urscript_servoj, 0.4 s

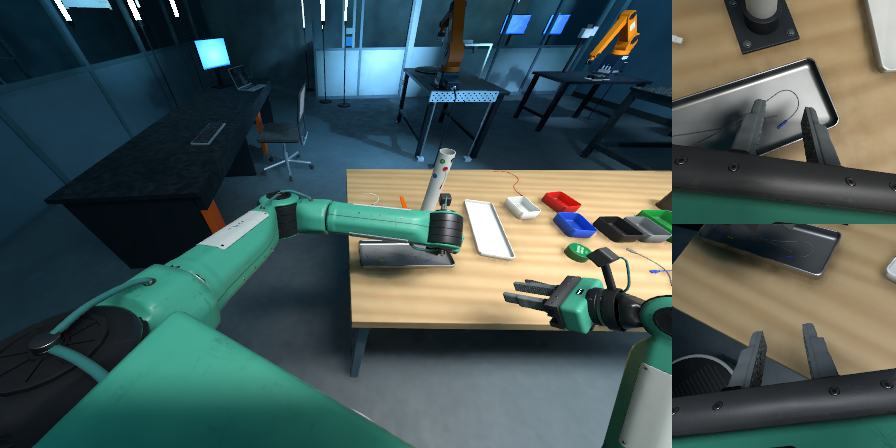R joints 18 20 5 123 62 -103 150, 536 -221 140, 37 63 -68, 86 -51 0, 37. L joints 72 15 -83 96 -145 85 76, 661 -38 97, 63 -4 -78, -6 -100 -1, 36. Torso joints 599. Base. Camera 130 33 595, 66 31 -69, 42 -91 0
servoj([0.3220, 0.3419, 0.0891, 2.1430, 1.0796, -1.7924, 2.6226]) # right
rq_move(170) # right
servoj([1.2529, 0.2537, -1.4436, 1.6806, -2.5374, 1.4841, 1.3325]) # left
rq_move(171) # left
set_torso([0.599])
set_base([0.000, 0.000, 0.0000])

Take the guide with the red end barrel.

servoj([0.3373, 0.3604, 0.1113, 2.0993, 1.1018, -1.7920, 2.5945]) # right
servoj([1.3983, 0.1443, -1.5055, 1.5751, -2.5889, 1.6375, 1.5726]) # left
set_base([0.000, 0.000, 0.0001])
